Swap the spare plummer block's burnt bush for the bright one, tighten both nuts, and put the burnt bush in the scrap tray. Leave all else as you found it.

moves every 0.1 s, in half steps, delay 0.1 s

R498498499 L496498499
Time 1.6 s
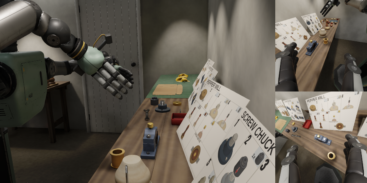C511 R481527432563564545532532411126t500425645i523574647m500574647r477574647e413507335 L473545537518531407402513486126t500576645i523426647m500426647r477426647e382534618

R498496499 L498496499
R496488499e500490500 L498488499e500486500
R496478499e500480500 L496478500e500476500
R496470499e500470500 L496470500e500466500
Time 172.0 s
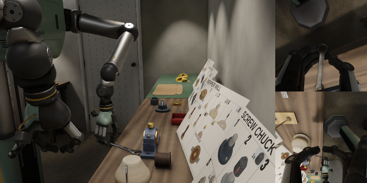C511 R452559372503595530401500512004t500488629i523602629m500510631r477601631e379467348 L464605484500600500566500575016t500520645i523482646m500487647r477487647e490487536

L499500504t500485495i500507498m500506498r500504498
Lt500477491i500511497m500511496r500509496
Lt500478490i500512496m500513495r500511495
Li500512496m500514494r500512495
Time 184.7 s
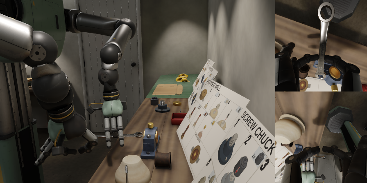C511 R457574398507589545401511493004t500488629i523602629m500510631r477601631e391470349 L477585450507600495490505599012t500517629i523422645m500488632r477421644e485484518

R511542580512484485500 L514500469501468498500
R512540578512486485500 L513500473499470497500
R511538575511486487500 L511500478498476499500
R509530559509488488500 L506502490500486500500
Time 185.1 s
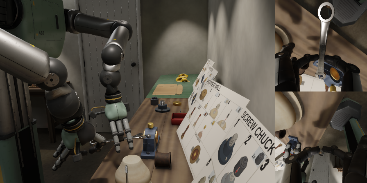C511 R459582413509584554404521484004t500488629i523602629m500510631r477601631e398474350 L480586443508600497468505595012t500517629i523422645m500488632r477421644e482486512

R504522545507492492500 L501506496500492500500
R501510524 L498504499
R500502511501500498500 L497500501
hold
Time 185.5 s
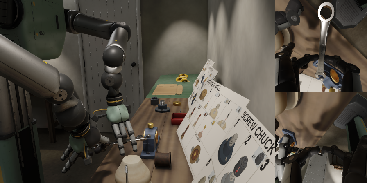C511 R461587423510580559406527479004t500488629i523602629m500510631r477601631e404479352 L481587441508600498461505592012t500517629i523422645m500488632r477421644e481487510

hold
R497498501 L499498502
hold
L499498504
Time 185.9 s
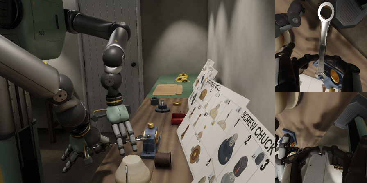C511 R461588423510580559406527479004t500488629i523602629m500510631r477601631e404479352 L481587441508600498461505592012t500517629i523422645m500488632r477421644e481487510

R501502507 L501500507496500499500
R504504512 L506504511493500495500
R507504516 L508504512
R509502516e519498506 L508502512496500499500
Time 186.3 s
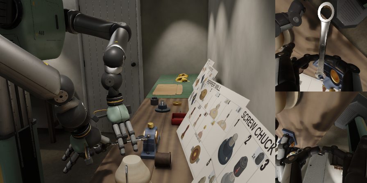C511 R461588424510580559406527479004t500488629i523602629m500510631r477601631e405479352 L482588442510599496462508592012t500517629i523422645m500488632r477421644e482488513

R509500514 L509500510
R511500515501500498500 L509498510
R509500514 L509498510m500514491r500501501
R509498516 L509496510
